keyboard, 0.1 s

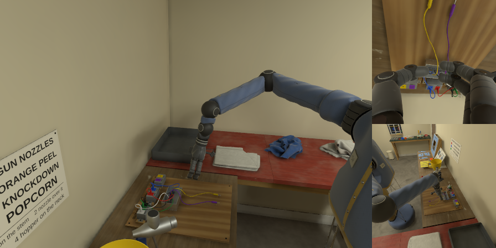R 34 718 1125, -25 96 -13, 1 -14 -99, 21, tips 0 -22 158, 15 21 160, -15 21 160. Base. Camera 842, 0 36 93, 100 -1 0

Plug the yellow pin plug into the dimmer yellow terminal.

> d14 f8 w4 i1 e3 l2
